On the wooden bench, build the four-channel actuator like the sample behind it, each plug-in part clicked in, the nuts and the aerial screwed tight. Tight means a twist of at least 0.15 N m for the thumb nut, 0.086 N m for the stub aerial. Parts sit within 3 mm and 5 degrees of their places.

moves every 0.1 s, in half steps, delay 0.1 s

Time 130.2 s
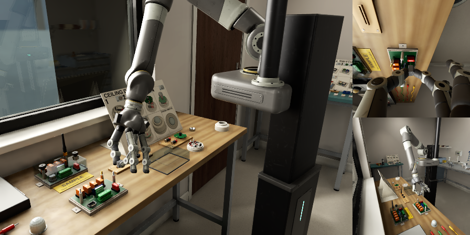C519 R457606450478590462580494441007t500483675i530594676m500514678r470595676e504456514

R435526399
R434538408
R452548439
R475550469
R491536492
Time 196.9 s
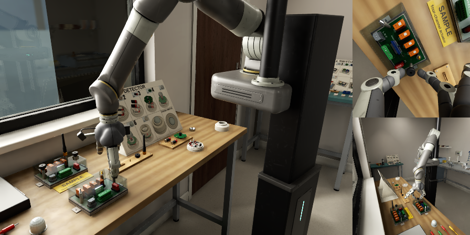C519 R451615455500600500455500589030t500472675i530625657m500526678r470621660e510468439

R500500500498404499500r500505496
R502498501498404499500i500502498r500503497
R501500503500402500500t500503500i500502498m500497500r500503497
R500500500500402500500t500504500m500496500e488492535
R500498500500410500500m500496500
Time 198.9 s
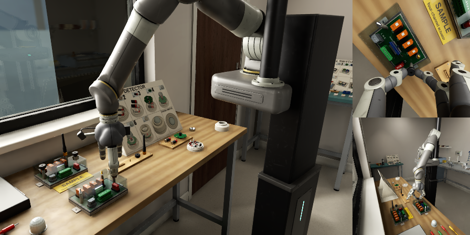C519 R451615455501600500479500598017t500478675i530605672m500518677r470604672e510469438

R499500502502596501500
R497498501502598501500r500495502
R499500502502598501500e519536457
R498500503502598501500t500513495i500502499m500479492r500497501
R498498503502598501500t500504499i500501500m500493498r500501500
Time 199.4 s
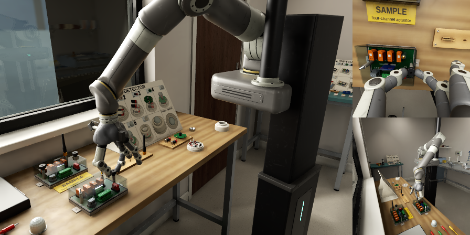C519 R451615455501600500559500580017t500479675i530605672m500518677r470597675e515476427

R498498503500592500500t500499500m500501500r500503499
R501500503500556500500t500497500m500501499
R501500503500512500500t500496500m500502499
R501500503500462500500t500496500m500502499
R502500501500422500500i500502499m500503500r500502499e487476523
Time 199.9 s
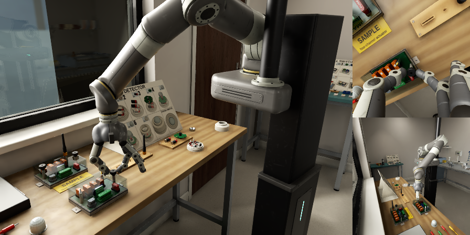C519 R451615455500600500595500532022t500476675i530605672m500522678r470598675e518482421

R500500500500404500500i500506496m500503500r500508496
R502500501500402500500t500498500i500512491r500516490
R500500500500402500500i500512491m500502500r500516490
R502500501500404500500i500511491r500515489
R502498501498404499500i500509492r500512491e483476537
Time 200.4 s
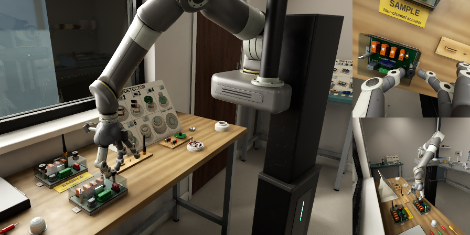C519 R451615455500600500530500595029t500473675i530616664m500525677r470614666e514474430

R500498500498404499500i500507494r500509493
R500500500500404500500
R500500500500404500500t500503501m500497501r500502498
R502500501500404500500t500504501m500496501
R502500501500412500500
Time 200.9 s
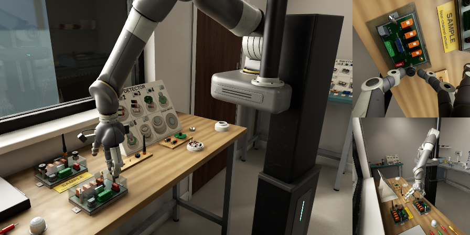C519 R451615455500600500441500581028t500473676i530625657m500525678r470624658e509467441

R502500501500446500500t500505500m500494500
R500500500500482500500t500506500m500494500
Rt500501500m500494500
Rt500504499m500494498
R501502503500508500500t500511495i500495504m500482492r500501499
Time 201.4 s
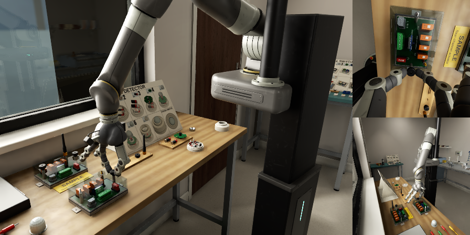C519 R451615455500600500418500557020t500477677i530625657m500520679r470621660e507464446

R502502501500538500500t500522490i500493506m500469484r500497502
R502502501500570500500t500529486i500493506m500460477r500494505
R500500500500584500500i500492506r500493505
R500500500500586500500i500492506m500460477r500495504e517522456
R500500500500588500500i500492506r500496503
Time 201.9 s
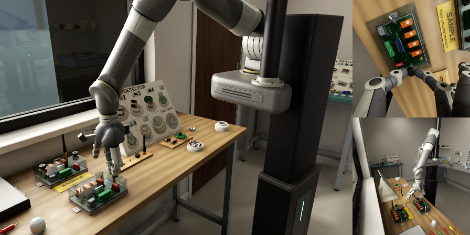C519 R451615455500600500457500590016t500478675i530616664m500518678r470613667e509467441

R500500500500588500500i500492505r500494504
R497500501500588500500i500492505r500497502
R494500501502580501500i500492505
R496500502502550501500i500492504r500498501
hold
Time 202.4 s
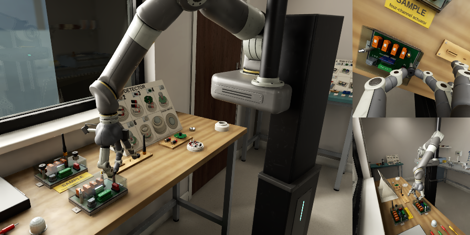C519 R451615455501600500528500596016t500479675i530605671m500518678r470608670e514473431

hold
Ri500495502r500497502
R497500501500506500500
R497500501500534500500
R497500501500558500500e512522475
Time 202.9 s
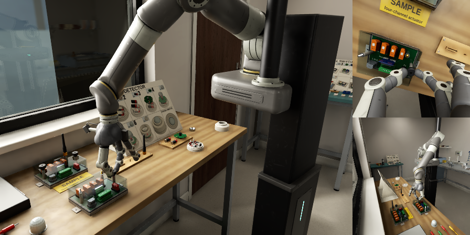C519 R451615455500600500540500592016t500479675i530596676m500518678r470604673e514474430

R499498502500544500500r500501499
R495498504
hold
Rr500498501
Rt500520491m500469484
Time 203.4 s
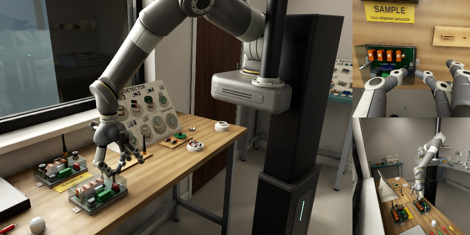C519 R452615454501600500561500579015t500479675i530595676m500518678r470604672e516477426

Rt500507498m500489496r500499500
R494500506501498503500t500499500m500501500r500501499
R494500506501496503500t500498500m500501500r500502499
R496498507500498500500t500497500m500502500
R497490505500502500500t500496500m500503500
